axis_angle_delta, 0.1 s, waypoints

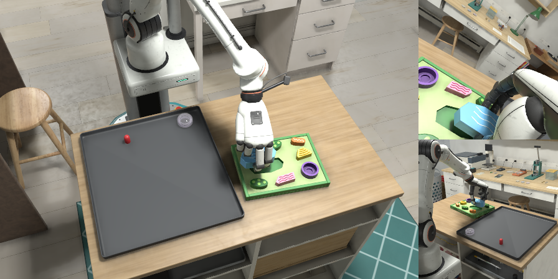R 677 206 953, 0 -1 -100, 98 -21 0, 49, tips 22 31 177, 34 101 178, 9 102 178, -14 60 80, -31 60 72. Base. Camera 1370 -208 2040, -58 21 -79, 33 94 0

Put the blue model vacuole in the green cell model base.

position: 0.4 1.9 -0.4; rotation: 0.05 -0.04 1.00 3.3; gripper: 3.5; thumb: 0.1 1.2 -0.2; index: -0.1 -0.6 -0.1; middle: 0.0 -0.5 -0.2; ring: 0.0 0.0 0.0; little: 0.1 -0.1 0.1
base: 0.0 0.0 0.0
